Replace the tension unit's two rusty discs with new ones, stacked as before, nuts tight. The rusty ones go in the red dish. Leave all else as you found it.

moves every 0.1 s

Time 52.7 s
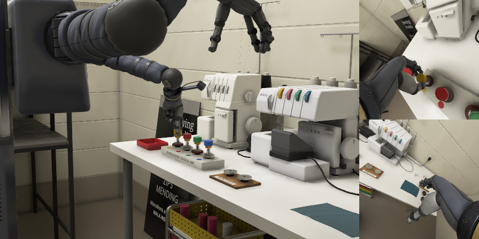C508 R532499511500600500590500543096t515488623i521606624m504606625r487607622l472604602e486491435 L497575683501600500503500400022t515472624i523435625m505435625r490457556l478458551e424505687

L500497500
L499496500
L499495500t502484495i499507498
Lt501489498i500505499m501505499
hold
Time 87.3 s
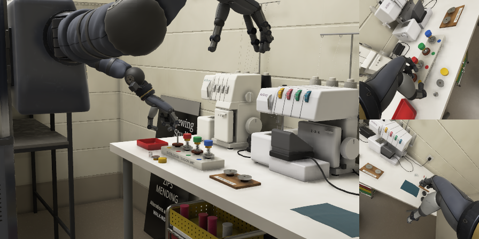C508 R532499511500600500590500544096t515488623i521606624m504606625r487607622l472604602e486491435 L485574671500600500400500508021t517478607i517428608m506456574r490460566l479461560e390495691

L527498530500485500500
L523502525500487500500e520498502
L517503519500490500500e517498500
L511505513500494500500
L506507508500497500500
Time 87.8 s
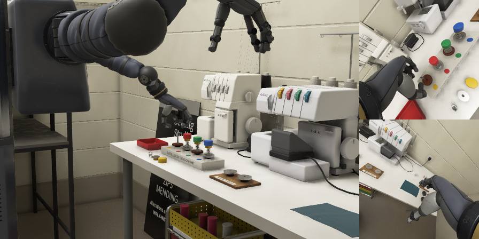C508 R532499511500600500590500544096t515488623i521606624m504606625r487607622l472604602e486491435 L496574682500600499401500488021t517478607i517428608m506456574r490460566l479461560e399495692

L503506503
L501503501501499499500
hold
hold
hold
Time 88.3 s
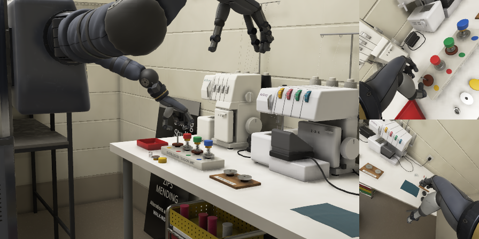C508 R532499511500600500590500544096t515488623i521606624m504606625r487607622l472604602e486491435 L497576684500600500401500486021t517478607i517428608m506456574r490460566l479461560e400495692

L499504500t499506500i499494500
L499509500
L500515500i499495500
L500519500
L500522500
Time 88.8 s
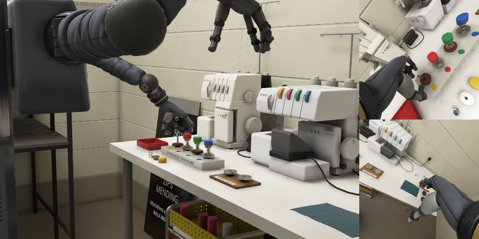C508 R532499511500600500590500544096t515488623i521606624m504606625r487607622l472604602e486491435 L497582684500600500401500486030t516484607i516422608m506456574r490460566l479461560e402498692

L500522500
L500518500
L500514500
L500509500
L500504500
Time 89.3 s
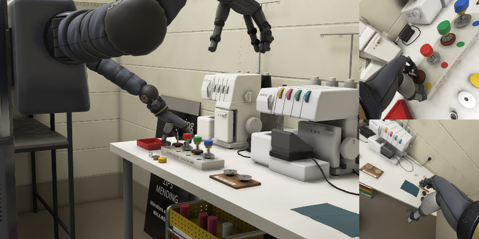C508 R532499511500600500590500544096t515488623i521606624m504606625r487607622l472604602e486491435 L497591684500600500401500486030t516484607i516422608m506456574r490460566l479461560e404502691

L500501500
hold
hold
Lt501495500i501505500
hold
Li501505500
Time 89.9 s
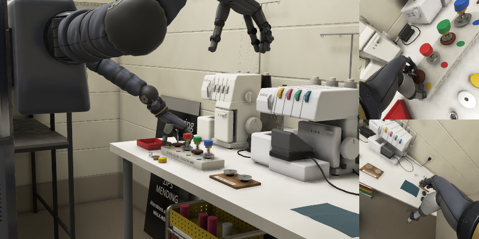C508 R532499511500600500590500544096t515488623i521606624m504606625r487607622l472604602e486491435 L497591684500600500401500486024t517480607i517426608m506456574r490460566l479461560e405502691

Lt500497500i500505500
Li499500500
Lt499502500i500501500
Lt500499499i501504498m500500499r500500499l500500499
Lt500496498i501508497m500500497r500500497l500500497
Lt501493498i502509497l501500497
Li501508497m500500497r500500497
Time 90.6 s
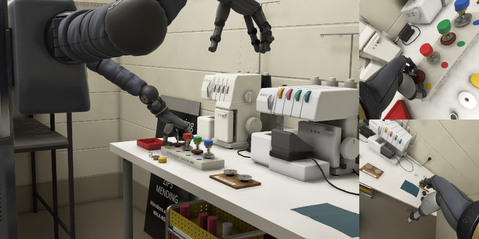C508 R532499511500600500590500543096t515488623i521606624m504606625r487607622l472604602e486491435 L497591684500600500401500486021t516478606i517429607m506456572r490460564l479461557e405502691

L499500500t501492498i502509497m500500497r500500497l501499497
Lm500500497
Lm500500497r500500497l500500498
Li501510497m500500497r500500497l500500498
Lm500500497l500500498
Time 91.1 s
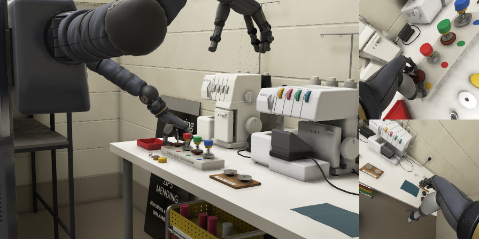C508 R532499511500600500590500544096t515488623i521606624m504606625r487607622l472604602e486491435 L497592684500600500401500486020t517477606i518429607m506456567r490460559l479461554e405502691

L499498500
L499496500m500500497r500499498l500499498
L499491500
L499485500
L499480500m500499499r499499499l500499499e497488501
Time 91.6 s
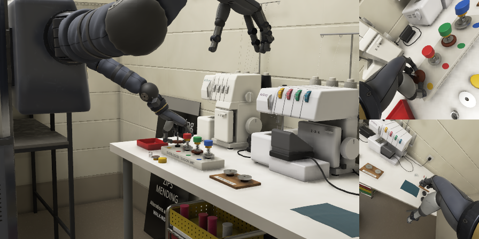C508 R532499511500600500590500543096t515488623i521606624m504606625r487607622l472604602e486491435 L497588684500600500401500486020t517477606i517429608m506456563r490459557l479460551e403501692

L499478500e495487501
L499478500
L499478499r500498499l500499500
L499477501500499500500
L497477503500496500500
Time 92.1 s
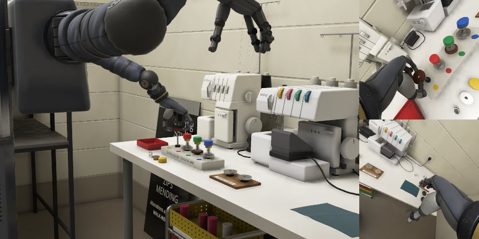C508 R532499511500600500590500544096t515488623i521606624m504606625r487607622l472604602e486491435 L496576684500600500401500485020t517477606i517429608m506455563r490457556l478458551e400495692

L494482507500491500500
L491490511500486500500
L489496514500483500500
L489499514500482500500
L489500515500482500500
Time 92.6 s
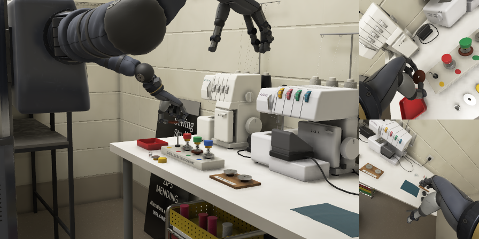C508 R532499511500600500590500544096t515488623i521606624m504606625r487607622l472604602e486491435 L492571690500600500408500461020t517477606i517429608m506455563r490457555l478458551e394495692

L488500514500482500500
L488500514500482500500
L488500514500482500500
L488500514500482500500
L489500514500481500500e500497501
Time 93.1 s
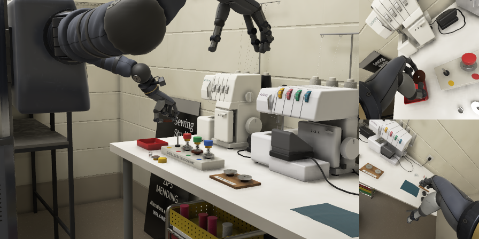C508 R532499511500600500590500544096t515488623i521606624m504606625r487607622l472604602e486491435 L486571697501600500424500435020t517477606i517429608m506455563r490457555l478458551e391496691

L489500514500482501500
L489500514500482501500
L488500514500482500500
L488500515500482500500
L488500515500482500500
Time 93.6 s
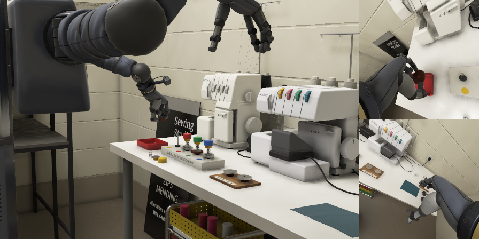C508 R532499511500600500590500544096t515488623i521606624m504606625r487607622l472604602e486491435 L479571704501600500451500413020t517477606i517429608m506455563r490457555l478458551e391496692

L488500514500482500500
L488502514500482501500
L489506514500482501500
L490514513500483500500
L491525511500485500500
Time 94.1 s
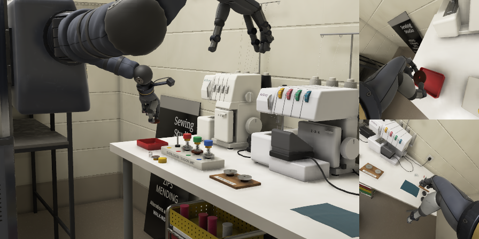C508 R532499511500600500590500544096t515488623i521606624m504606625r487607622l472604602e486491435 L473574713501600500486500401020t517478607i517430607m506455563r490457555l478458551e393497692

L492531509501489501500
L496531505501494500500e514507500
L498526502500497500500
L499518501
L499512500
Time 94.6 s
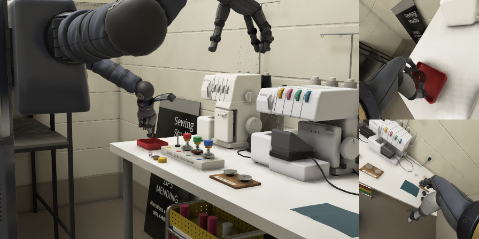C508 R532499511500600500590500544096t515488623i521606624m504606625r487607622l472604602e486491435 L470589715500600500497500400020t517478607i517430607m506455563r490457555l478458551e399501692

L500507500
hold
hold
L500500500
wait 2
L500503500
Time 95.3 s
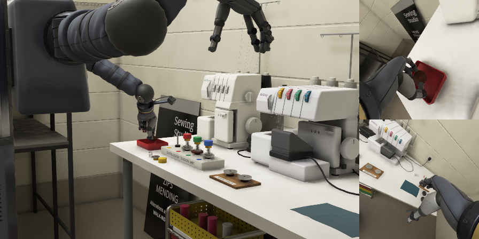C508 R532499511500600500590500544096t515488623i521606624m504606625r487607622l472604602e486491435 L470591715500600500497500400020t517478607i517430607m506455563r490457555l478458551e399502692

L501506499t499492497i501508498
L501511499
L501514500
L501513500
L500510499
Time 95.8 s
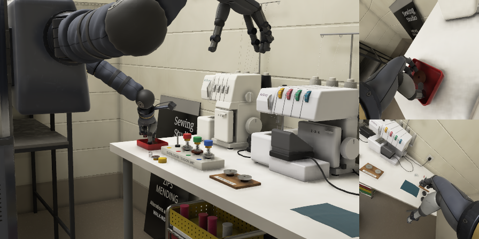C508 R532499511500600500590500544096t515488623i521606624m504606625r487607622l472604602e486491435 L471597715500600500497500400020t516478607i517430607m506455563r490457555l478458551e402504691

L499507500
L500504500
hold
hold
hold
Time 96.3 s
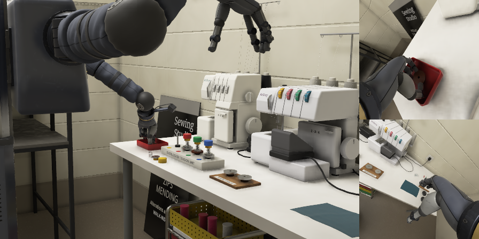C508 R532499511500600500590500544096t515488623i521606624m504606625r487607622l472604602e486491435 L471598715500600500497500400020t515478607i517430607m506455563r490457555l478458551e403505691

Lt501496499i501504499
Lt500500501i500501500
Lt500502500i500499500
Lt500503500i500498500
Lt500503500i500497500
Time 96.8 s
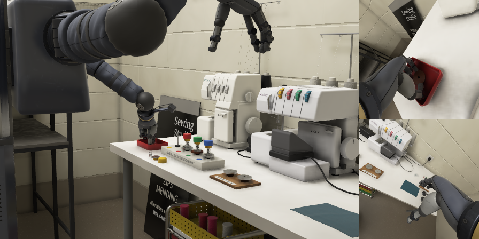C508 R532499511500600500590500543096t515488623i521606624m504606625r487607622l472604602e486491435 L471598715500600500497500400022t515479607i517428608m506455563r490457555l478458551e403505691

hold
Li499498500
hold
L500498500
L500493500
L500485500m500501503r500501502l500501501
